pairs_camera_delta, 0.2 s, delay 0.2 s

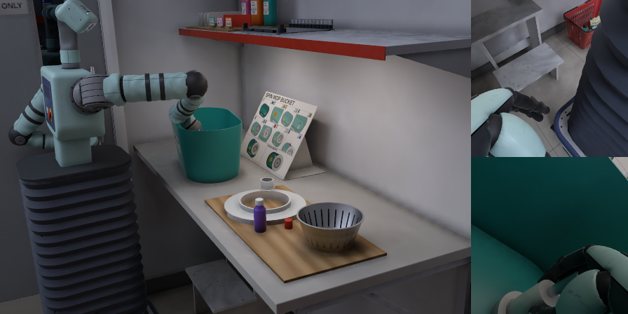R -95 -7 1938, 8 94 33, 100 -6 -8, 20, tips 13 24 104, 20 57 105, 5 55 105. L -595 133 2144, -28 91 -30, -87 -37 -32, 81, tips 13 10 103, 18 -89 104, 3 -90 105. Base. Camera 1501, -5 -95 -29

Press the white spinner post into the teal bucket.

R: position x=+1 y=-2 z=-1 rotation rx=-0.2 ry=-0.1 rz=+0.4 grip=-14 thumb thumb_x=+1 thumb_y=+19 thumb_z=-6 index index_x=-1 index_y=-11 index_z=-3 middle middle_x=+0 middle_y=-10 middle_z=-3 | L: position x=+2 y=+0 z=+1 rotation rx=+0.0 ry=+0.0 rz=+0.1 | base forward=+0 left=+0 turn_left=+0.0
